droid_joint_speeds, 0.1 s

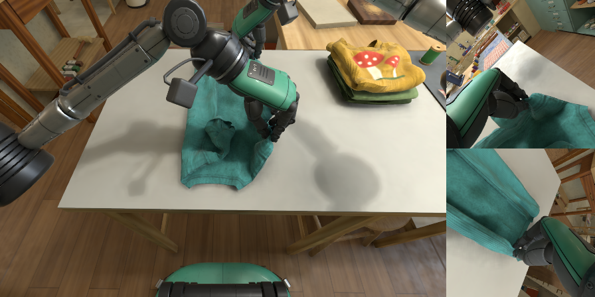R joints 98 24 -81 65 88 -71 -49, 657 -81 913, 24 -31 -92, 14 95 -28, 0, tips 16 41 125, 21 53 126, 4 47 125, -13 47 122, -28 49 109. L joints 67 24 -55 110 88 -74 -29, 388 -88 929, -3 -19 -98, 20 96 -19, 0, tips 16 -39 125, 22 -53 126, 4 -49 126, -12 -47 122, -28 -49 109. Torso joints 193. Base. Head 0 46. Camera 159 0 1226, 55 0 -84, 0 -100 0

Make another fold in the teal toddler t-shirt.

[0.10, -0.24, -0.18, -0.05, -0.26, -0.11, 0.25, 1.00, 0.000, 0.000, 0.000, 0.000, 0.000, 0.000, 0.000, 0.000, 0.000, 0.000, 0.000, 0.000, 0.000, 0.000, 0.000, -0.29, 0.31, 0.22, 0.24, 0.11, 0.24, -0.07, 1.00, 0.000, 0.000, 0.000, 0.000, 0.000, 0.000, 0.000, 0.000, 0.000, 0.000, 0.000, 0.000, 0.000, 0.000, 0.000, 0.000, 0.000, 0.000, 0.00, 0.00, 0.00]
